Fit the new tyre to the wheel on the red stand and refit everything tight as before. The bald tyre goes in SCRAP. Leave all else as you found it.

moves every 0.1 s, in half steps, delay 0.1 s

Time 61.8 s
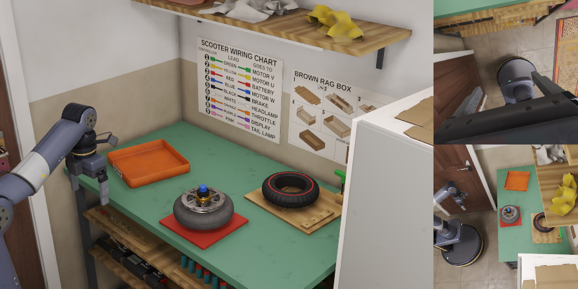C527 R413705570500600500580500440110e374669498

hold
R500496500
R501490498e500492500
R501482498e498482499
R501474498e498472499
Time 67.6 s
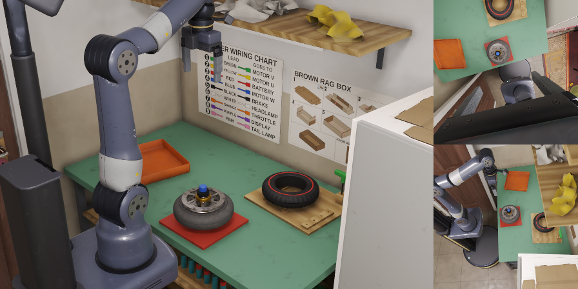C527 R491634613499600499571500430110e441599547

hold
hold
hold
hold
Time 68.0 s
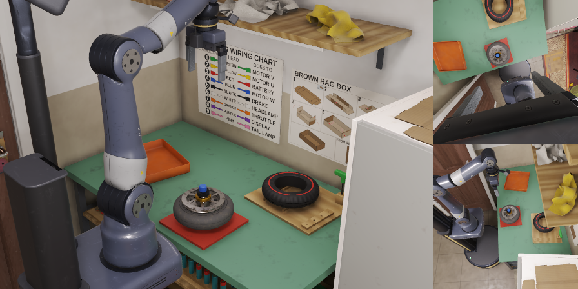C527 R492634614500600500571500429110e444599548

hold
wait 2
E512512
E533534
E550551
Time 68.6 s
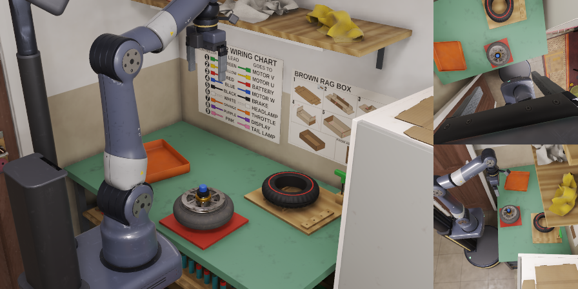C527 R493634614500600500571500429110e444599549

E550551
hold
hold
hold
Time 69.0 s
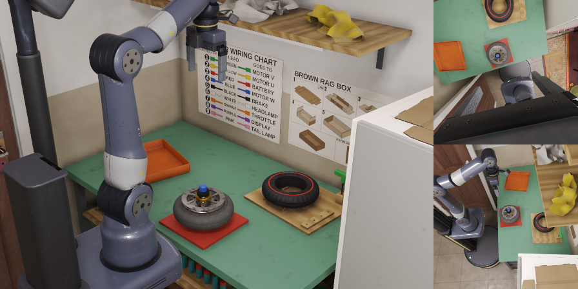C527 R492634614500600500571500429110e444599549

hold
hold
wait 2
R501516499
R501538499500498500500
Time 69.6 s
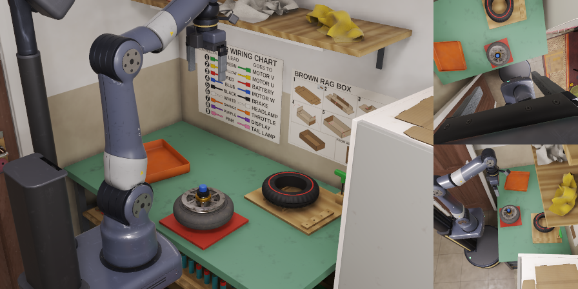C527 R492634614500600500571500429110e444599549

R500562500
R500580500500496500500
R500598503500494500500
R500606506500492500500
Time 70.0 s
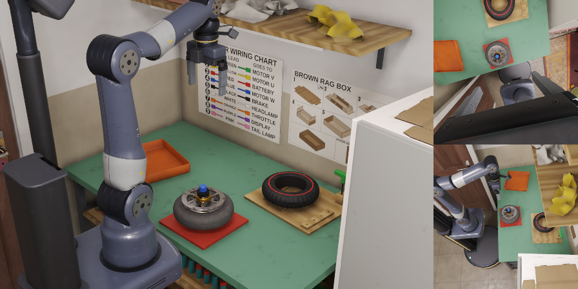C527 R492647614500600499572500431110e442599547

R500612508501490499500
R497610511501488499500
R497610514500486500500
R497608520501486501500
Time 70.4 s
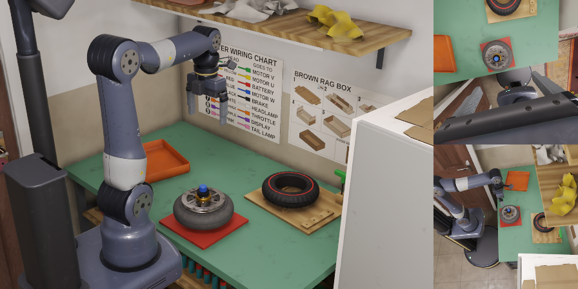C527 R492671616500600499577500436110e443599548

R497610523503486500500
R495608524501486499500
R494606525501488499500
R494604528500492500500
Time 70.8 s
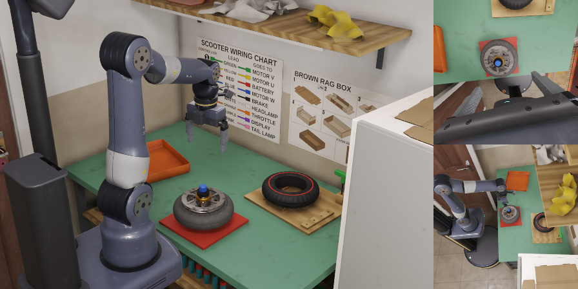C527 R491695621500600500583500445110e449600557

R494596528500494500500
R495582527503496500500
R496562518503496500500
R497542511
